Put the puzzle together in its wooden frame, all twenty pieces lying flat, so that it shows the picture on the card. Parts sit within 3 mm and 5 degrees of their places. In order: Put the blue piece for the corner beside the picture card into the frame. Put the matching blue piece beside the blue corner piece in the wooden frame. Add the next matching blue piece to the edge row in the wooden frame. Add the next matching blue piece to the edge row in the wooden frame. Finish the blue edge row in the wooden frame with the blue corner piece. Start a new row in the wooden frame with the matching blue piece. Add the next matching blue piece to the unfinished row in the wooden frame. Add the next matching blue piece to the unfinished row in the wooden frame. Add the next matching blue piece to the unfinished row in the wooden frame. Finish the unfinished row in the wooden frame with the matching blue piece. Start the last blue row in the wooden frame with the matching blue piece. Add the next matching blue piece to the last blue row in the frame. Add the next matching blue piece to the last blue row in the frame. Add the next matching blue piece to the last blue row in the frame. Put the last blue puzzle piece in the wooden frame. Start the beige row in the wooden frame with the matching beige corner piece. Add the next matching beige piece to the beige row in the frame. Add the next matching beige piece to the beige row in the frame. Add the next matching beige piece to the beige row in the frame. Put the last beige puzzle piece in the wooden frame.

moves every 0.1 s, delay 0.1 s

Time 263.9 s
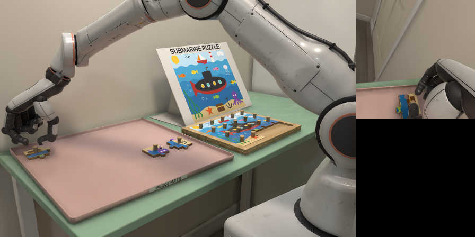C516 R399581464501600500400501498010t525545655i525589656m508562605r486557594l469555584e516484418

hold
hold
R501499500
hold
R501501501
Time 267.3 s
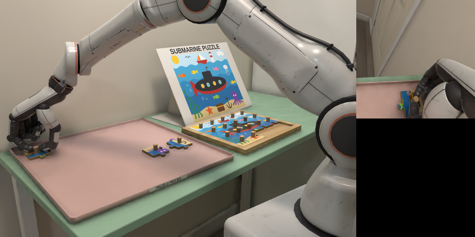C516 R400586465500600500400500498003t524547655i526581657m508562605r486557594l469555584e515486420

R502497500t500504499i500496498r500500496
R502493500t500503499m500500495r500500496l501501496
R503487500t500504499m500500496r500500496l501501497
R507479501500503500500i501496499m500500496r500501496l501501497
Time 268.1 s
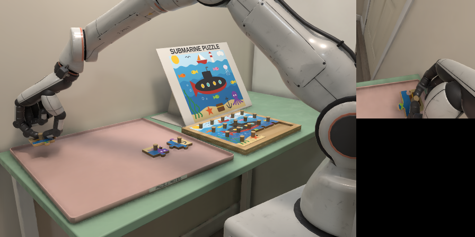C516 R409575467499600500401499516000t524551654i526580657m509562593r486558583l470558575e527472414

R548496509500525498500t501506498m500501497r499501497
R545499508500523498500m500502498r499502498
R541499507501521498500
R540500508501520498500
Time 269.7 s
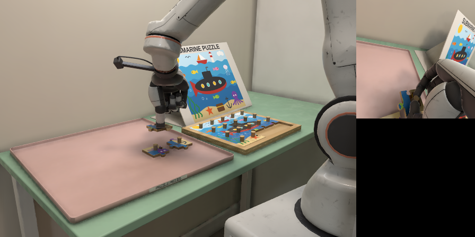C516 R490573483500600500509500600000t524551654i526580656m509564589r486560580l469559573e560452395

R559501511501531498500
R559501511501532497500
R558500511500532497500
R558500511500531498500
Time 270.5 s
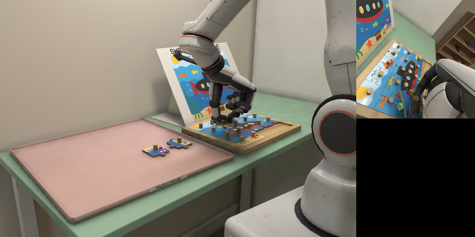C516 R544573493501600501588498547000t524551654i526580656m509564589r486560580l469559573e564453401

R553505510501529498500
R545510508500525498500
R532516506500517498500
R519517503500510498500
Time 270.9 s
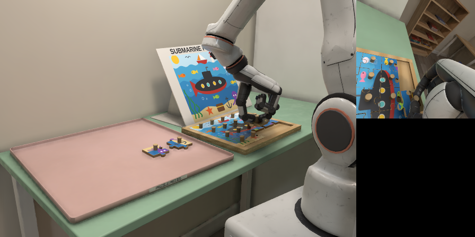C516 R565576497502600501600498510000t524551654i526580656m509564589r486560580l469559573e564455410

R508514501
R502508500501501498500
hold
hold
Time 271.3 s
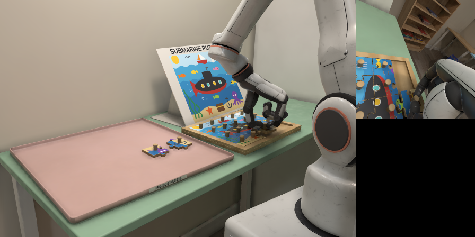C516 R568581498503600501600496504000t524551654i526580656m509564589r486560580l469559573e563457413

hold
hold
R499500498
R498501498
R499502499
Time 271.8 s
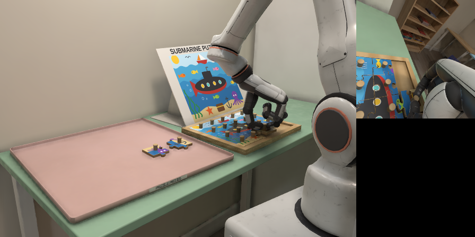C516 R568582497504600502600496503000t524551654i526580656m509564589r486560580l469559573e563457413

R500503499
R501504499
R500504500
R500504500
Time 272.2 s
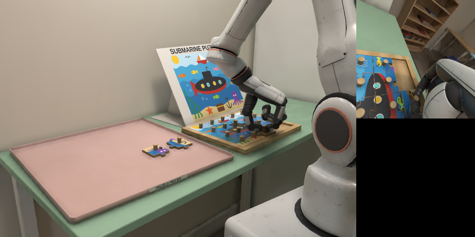C516 R568584497504600502600496504000t524551654i526580656m509564589r486560580l469559573e562457415

R500503499
hold
hold
Rr500501499
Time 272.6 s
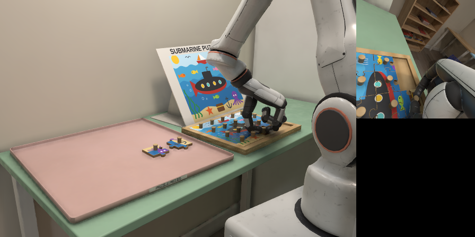C516 R568585497504600502600496503000t524551654i526580656m509564589r486560580l469559573e562457415

R501499500t500503499i500497499
R501498500t500499500i500500501r500499500
Ri500501500r500499500
R500498500t500499500i500502499
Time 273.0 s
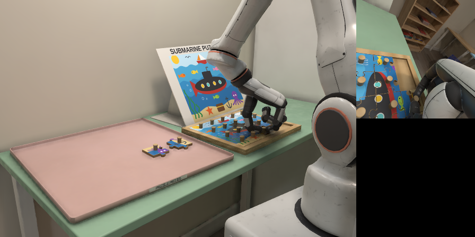C516 R568584497504600502600496504001t524550655i526580657m509564589r486560580l469559573e562457415

R500497500t500498500i500502499
R500496500t500497500i500503500
R500493499t500495500i499505500m500498506r500499502l501497503
R499489499500499500500t500498500m500499508r500498509l501497508
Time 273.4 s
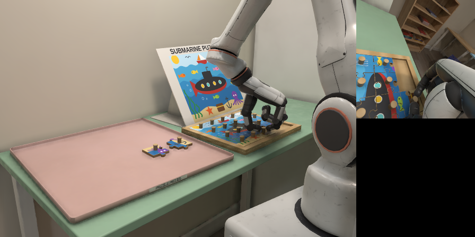C516 R568583498504600502600496504006t524547654i526584657m509564590r486560580l469559573e562457414

R491483497500494500500m500500508r500500507
R481479495500489500500t500499500i500502500m499500508r500499504
R468482492499481500500i500502500m499498506r500500503l500500502
R458489489498474501500m500499505l500500502
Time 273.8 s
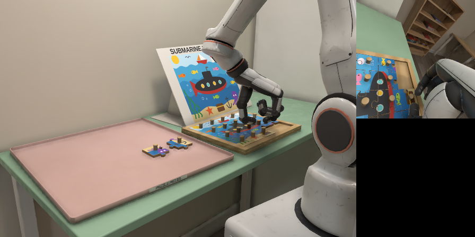C516 R559575496504600502598496521009t524545654i525589657m509562602r486558589l470556581e564454406

R451495488499471501500m500500503r500500503l500500503
R449498487499469501500r500500503
R449499487498469501500l501500502
R448499487499468502500m500500501r500499502
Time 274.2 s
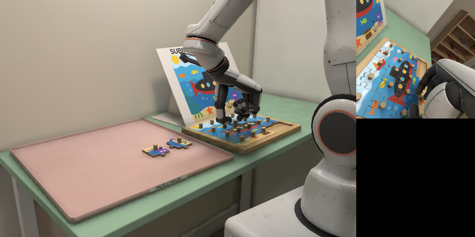C516 R540574491504600501582496557010t524544654i525590657m509562605r486558592l469556584e564453399

R448500488499468503500
R447500487499468503500
R450501488499470503500
R454504489499472503500
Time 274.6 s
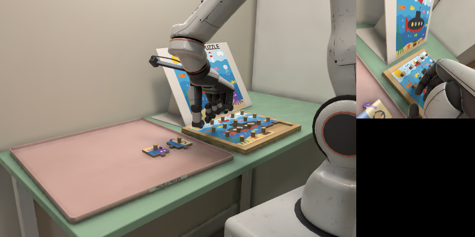C516 R514574485502600501542498591010t524544654i525590657m509562605r486557594l470556584e565452393

R462509491499477502500
R472513494499483502500
R485513497499490502500
R495511499
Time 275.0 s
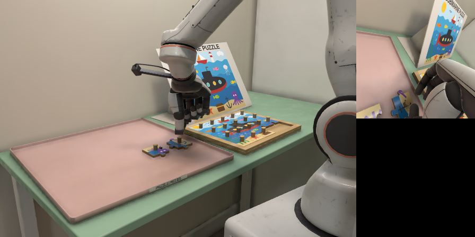C516 R501579482502600500517500599010t524544654i525590657m509562605r486557594l470556584e562452394

R500506500
R501501500500500502500
hold
hold
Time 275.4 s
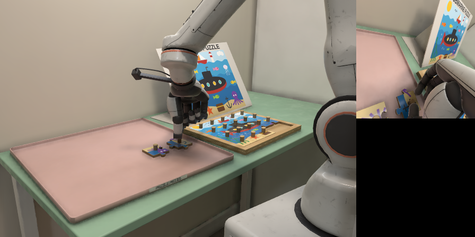C516 R501581482500600500516500599010t524544654i525590657m509562605r486557594l470556584e561452395

R501500500
R502502500
R502504500
R502504500501500500500
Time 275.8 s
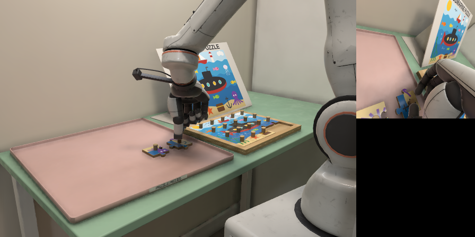C516 R501581482500600500516501599010t524544654i525590657m509562605r486557594l470556584e562452395

R501504500
R501504499
R501504500
R501504500
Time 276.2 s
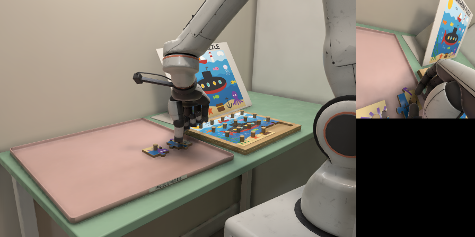C516 R501583482500600500516500599010t524544654i525590657m509562605r486557594l470556584e561453396

R500504500
R500504500
R501504500
R501503500
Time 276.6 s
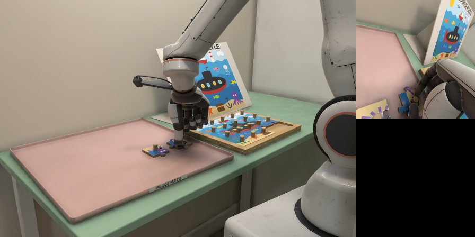C516 R501585482500600500516500599010t524544654i525590657m509562605r486557594l470556584e559453397

R501503500
R501502500
R501503499
R500499499
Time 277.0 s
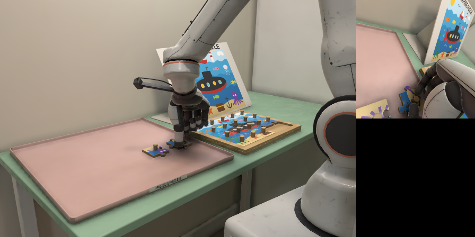C516 R501587482500600501516500599010t524544654i525589656m509562605r486557594l470556584e559453397

hold
hold
R501500500
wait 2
R501499499
R500498499t500502500i500497500
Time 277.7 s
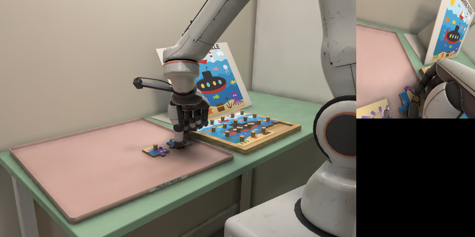C516 R501586482500600500516500599010t524544654i525589656m509562605r486557594l470556584e559453397

R500498499499500500500t500505500i500495500
Ri500495500
Rt500503500i500495500
Rt500502500i500495500
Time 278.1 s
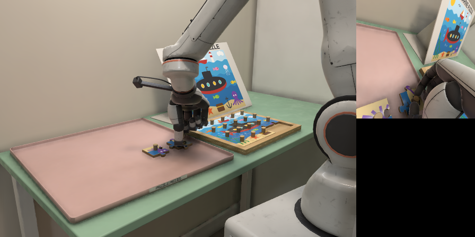C516 R501586482500600499516501599003t524549654i525585657m509562605r486557594l470556584e559453397

Rt500502500i500495500
Rt500503500i501495500
Rt500500499i500498498
Rt501502498i501497497m500500497r500501497l500500498
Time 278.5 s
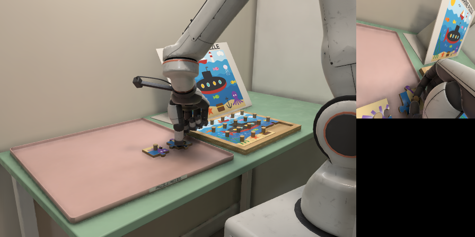C516 R501586482500600500516501599000t524550655i526581658m509562605r486557594l470556584e559453397

Rt501505497i501495496m500499495r500500496l501500496
Ri501496498r500500496
Ri501495499m500500495r500500496l501501496
Rt501505499m500500495r500500496l501501496
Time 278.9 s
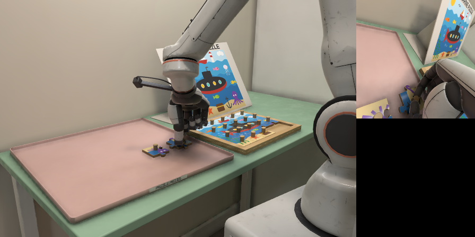C516 R501586482500600500516501599000t524550654i526580656m509561601r486557590l470556581e559453397

Rm500500496r500501496
Rt501506498m500500496r499501496l500501497
R501495500m500500496r499501496l500500497
R502489500500501500500m500500496r499501496l500501497
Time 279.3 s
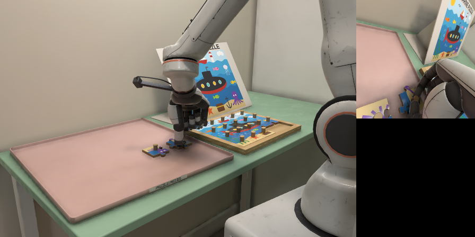C516 R501586482500600500516501599000t525550654i526580657m509561595r486558585l470557577e559453397

R506479501500504500500i501494497m500501497l500501497
R513473504500508500500
R528476509500516499500m500502498r500502499l500501499
R542482514500524499500
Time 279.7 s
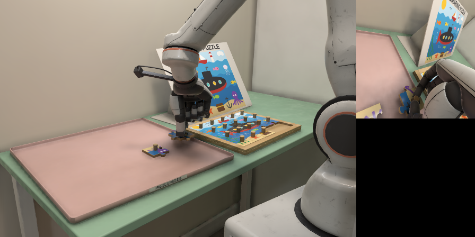C516 R505577483500600500525500597000t525551654i526580657m509562591r486558581l469559573e564452393

R551490517500529499500
R555496518500532498500m500501499r500502499
R556500518500532498500
R554500518501532498500
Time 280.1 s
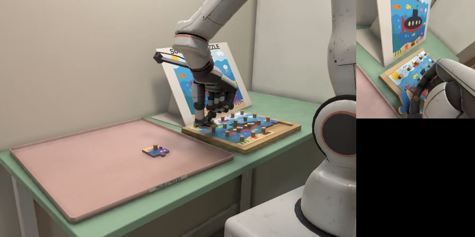C516 R524573489500600500559500580000t525551654i526580657m509564589r486560580l469559572e565452395

R555500517501533497500
R555500518501532497500
R556500518501532497500
R555501518501532497500
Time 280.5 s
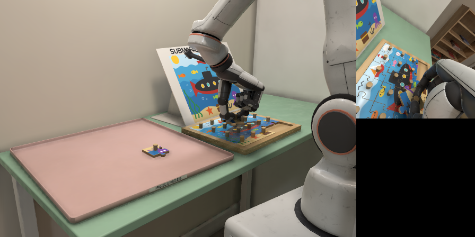C516 R551573498501600500592499539000t525551654i526580657m509564589r486561580l469559572e564454405

R553503517501531497500
R549507516501529498500
R538513512501523498500
R528518509500516498500
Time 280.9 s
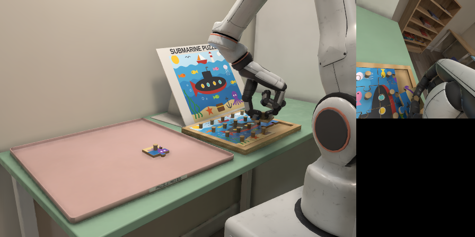C516 R570574505502600501600498500000t525551654i526580657m509564589r486561580l469559572e564457415

R515516504500508498500
R506511501
R501505499
Rt501505498i500496498
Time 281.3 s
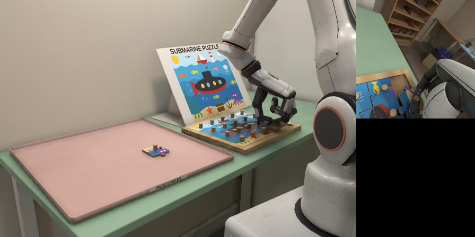C516 R578581507504600500599496484000t525551654i526580657m509564589r486561580l469559572e564461424

Rt501503499i500497499m500500501
Rt501502499i500498499m500499503r499499502l501499502
R500499499501500500500m500499504r500498503l501499503
R500500499501501501500m500499504r500499503l501499503
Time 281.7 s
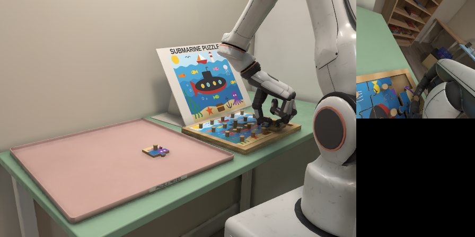C516 R578581507504600500599496485001t525550654i526580657m509564590r486561580l469559573e564461424

R499501499502502503500r500499502
R500502499
R500502498m500500501
R500503499
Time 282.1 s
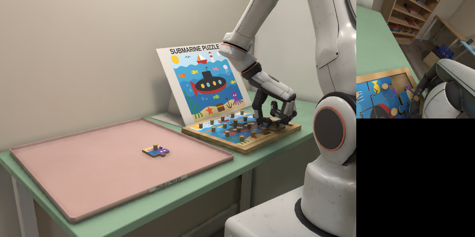C516 R578582507502600502599499483000t525550654i526580657m509563594r486559584l469558576e565461423

R500504500m500500501
R501505500
R501504499
R500502499
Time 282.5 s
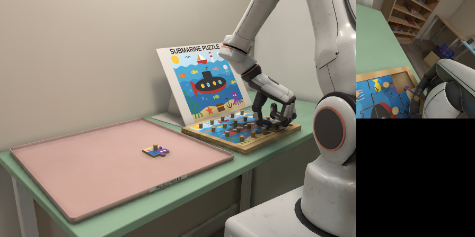C516 R578584507502600502599499483000t525550654i526580657m509563594r486559584l469558576e564461424

hold
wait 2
R500499500t500501500i500499500
R500498500t500499500i500501500
R501497499t500498500i500501500
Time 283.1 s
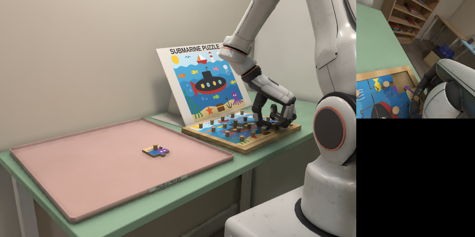C516 R578584507502600502599499483001t525550654i526581657m509563595r486559584l469558576e564461424

R501497499t500498500i500502500
R500496499t500498500i499503500
R500493499t500497500i499504500
R498489499t500498500i499504499m500500503r500499503l500499502
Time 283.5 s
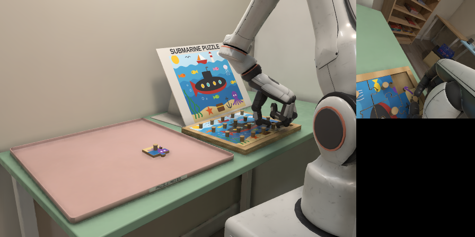C516 R578583507502600502599499483006t525547654i525585657m509563595r486559584l469558576e564461423

R491483496500502500500m500501505l500500504
R481479491500505500500i500502500m500501505r500500503l500500504
R466483485500509500500t500499500i500502500m500500503r500500503l500500504
R455489480499512501500m500500503r500500503
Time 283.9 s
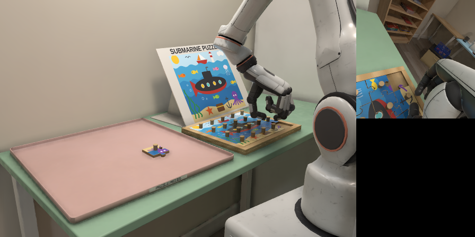C516 R569575503502600503597499475009t525545654i525588656m509563600r486558588l469557581e563460420

R447495478499514501500m500500503r500500503l500500502
R443499476499515501500m500500503r500500503l501499502
R443501476499515501500r500500503
R444500476499515502500m500499502r500499502
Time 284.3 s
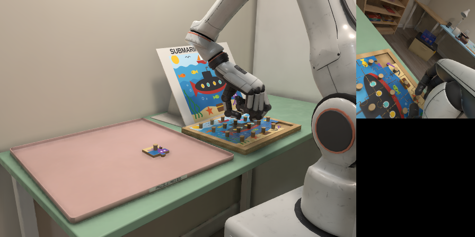C516 R548574495502600503591499458010t525545654i525589656m509563603r486558592l469557583e557461421

R442500475499515502500r500499502l501499501
R443500475499515502500
R444500476499514502500
R443500476499515502500
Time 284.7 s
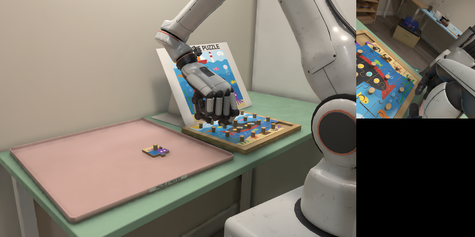C516 R521574484502600502577500436010t525545654i525589656m509562605r486557594l470555585e545466423

R443501475499515503500
R443501475499515503500
R446502476499514502500
R450504478499513502500
